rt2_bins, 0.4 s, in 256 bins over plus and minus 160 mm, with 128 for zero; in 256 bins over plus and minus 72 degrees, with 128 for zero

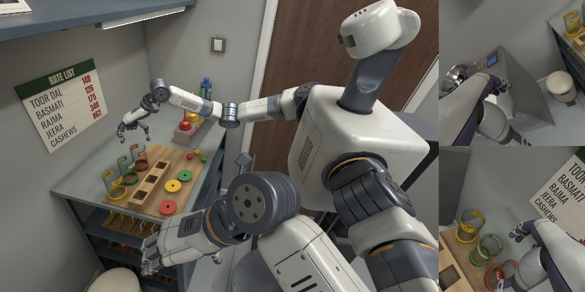R 707 -174 1064, 2 7 -100, 95 30 4, 80, tips 15 -1 125, 24 94 126, 6 94 126, -10 40 66, -21 39 59. L 400 310 1185, 0 0 -100, -100 0 0, 96, tips 15 12 123, 21 -106 124, 4 -106 125, -13 -107 122, -28 -104 102. Base. Camera 350 499 1589, 2 -79 -61, -99 -9 7

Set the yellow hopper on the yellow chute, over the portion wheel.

0 158 195 109 123 130 143 43 128 128 128 128 128 128 128 128 128 128 128 128 128 128 128 128 128 128 128 128 128 0 128 128 128 128 128 128 128 128 128 128 128 128 128 128 128 128 128 128
